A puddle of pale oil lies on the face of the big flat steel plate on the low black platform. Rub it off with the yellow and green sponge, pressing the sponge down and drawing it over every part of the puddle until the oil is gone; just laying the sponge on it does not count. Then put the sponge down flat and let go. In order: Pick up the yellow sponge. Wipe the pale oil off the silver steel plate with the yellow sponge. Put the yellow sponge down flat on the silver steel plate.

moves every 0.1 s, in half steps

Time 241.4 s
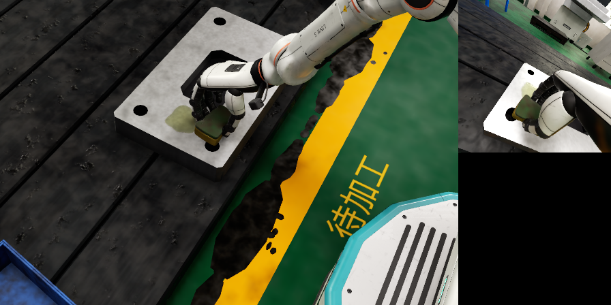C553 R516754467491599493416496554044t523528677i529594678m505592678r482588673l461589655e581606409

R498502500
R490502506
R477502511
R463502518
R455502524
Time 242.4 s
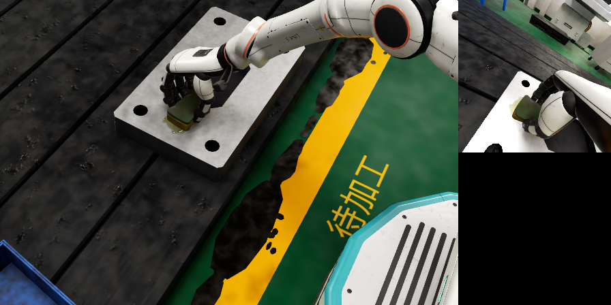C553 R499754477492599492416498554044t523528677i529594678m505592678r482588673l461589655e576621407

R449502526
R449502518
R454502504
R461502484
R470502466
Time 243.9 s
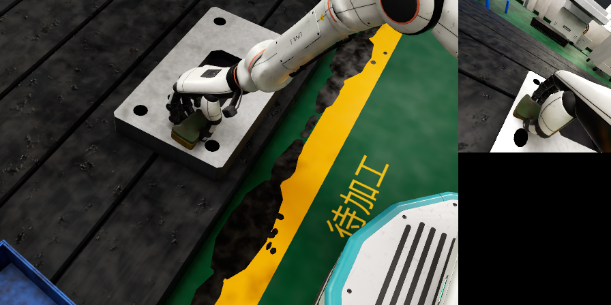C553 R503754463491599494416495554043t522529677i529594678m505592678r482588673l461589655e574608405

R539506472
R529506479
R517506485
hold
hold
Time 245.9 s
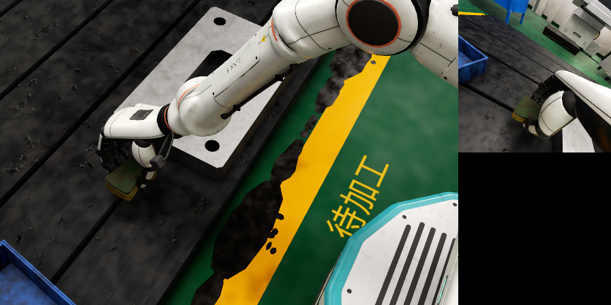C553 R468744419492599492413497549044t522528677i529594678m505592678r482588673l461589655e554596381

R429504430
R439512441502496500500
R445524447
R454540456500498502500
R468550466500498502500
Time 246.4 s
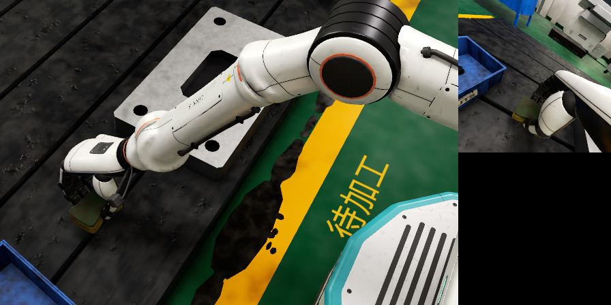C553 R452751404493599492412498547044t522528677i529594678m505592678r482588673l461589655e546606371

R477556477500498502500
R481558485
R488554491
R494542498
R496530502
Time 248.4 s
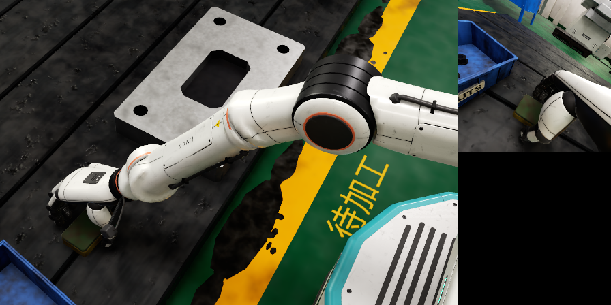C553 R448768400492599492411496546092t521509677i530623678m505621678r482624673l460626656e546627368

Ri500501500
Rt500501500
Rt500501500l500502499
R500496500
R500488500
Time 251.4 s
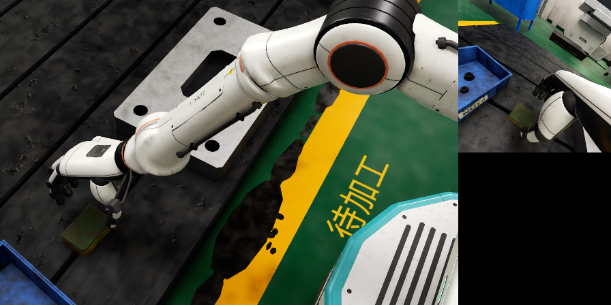C553 R453743398492599492411497546093t521510676i530624678m505624678r482624673l462622656e546599367

done
